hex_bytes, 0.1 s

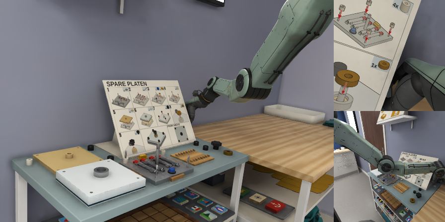R 111 332 1353, -20 98 -7, -51 -4 86, 16, tips 20 31 149, 20 81 150, 8 52 90, -13 49 79. Base. Camera 377, 2 19 98, 100 -9 0

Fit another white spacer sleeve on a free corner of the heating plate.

7F780B82E800800800DBB800800800800800800800800800800800800800800800
